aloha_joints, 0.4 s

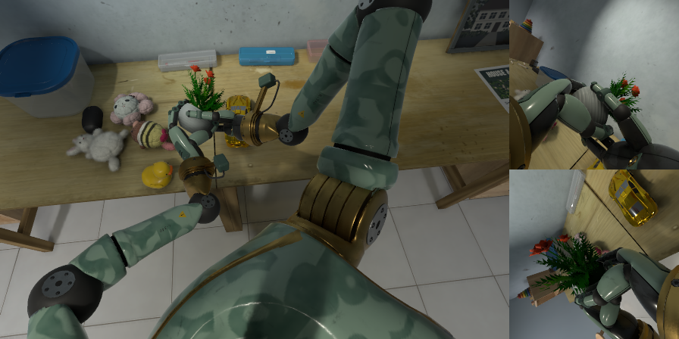R joints 153 50 -26 142 127 -51 -55, 392 -232 986, 79 58 17, 39 -27 -88, 59, tips 13 5 105, 18 77 106, 3 77 105. L joints 76 -20 65 77 159 -69 -169, 396 -252 982, 31 -94 -11, -94 -29 -20, 54, tips 13 -5 104, 18 -73 105, 4 -70 105. Torso joints 677. Camera 95 -55 1397, 28 -35 -89, -78 -63 0
[1.320, -0.354, 1.137, 1.350, 2.781, -1.211, -2.950, 0.67, 0.013, -0.005, 0.104, 0.018, -0.073, 0.105, 0.004, -0.070, 0.105, 2.675, 0.870, -0.459, 2.470, 2.210, -0.896, -0.960, 0.73, 0.013, 0.005, 0.105, 0.018, 0.077, 0.106, 0.003, 0.077, 0.105, 0.677]

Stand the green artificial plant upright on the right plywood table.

[1.320, -0.354, 1.137, 1.351, 2.780, -1.213, -2.950, 0.98, 0.013, 0.006, 0.104, 0.018, -0.085, 0.105, 0.004, -0.085, 0.105, 2.675, 0.869, -0.458, 2.470, 2.211, -0.895, -0.960, 0.55, 0.014, 0.038, 0.099, 0.017, 0.056, 0.104, 0.004, 0.064, 0.104, 0.677]
